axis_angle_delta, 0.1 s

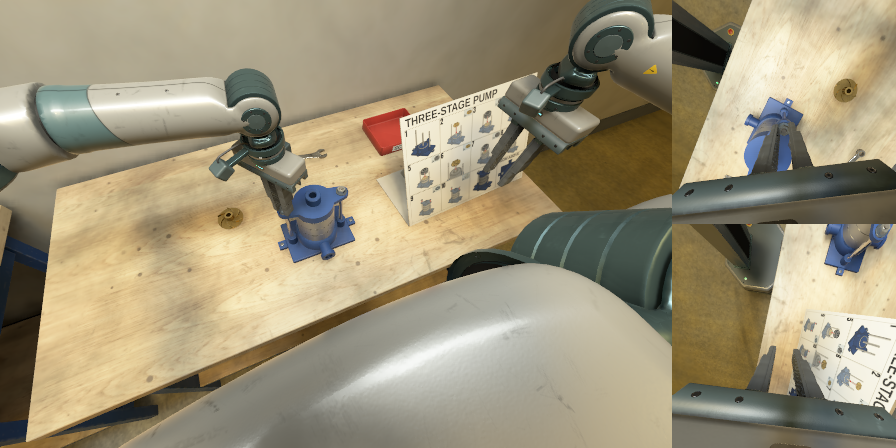R 288 -497 259, 0 0 -100, 100 -1 0, 30. L 470 -89 179, 0 0 -100, 86 51 0, 17. Base. Head -28 60. Camera 114 -35 689, 44 -23 -86, -47 -88 0

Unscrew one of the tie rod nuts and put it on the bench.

right position: 0.0 0.0 0.0
left position: 0.0 0.0 0.0; rotation: 0.00 0.00 1.00 34.2; gripper: 0.0
base: 0.0 0.0 0.0
head: 0.1 0.0
